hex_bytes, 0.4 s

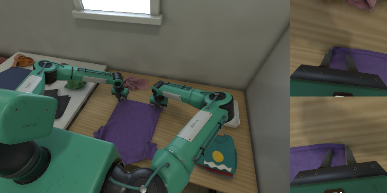R 48 857 596, 0 100 0, 96 0 -28, 37. L -210 857 681, -1 100 0, 96 1 -28, 40. Base. Camera 871, -4 77 64, 100 5 0

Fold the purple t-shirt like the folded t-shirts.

8027E880F8097FD800B0E80281480C7F58077FFAA9800800800
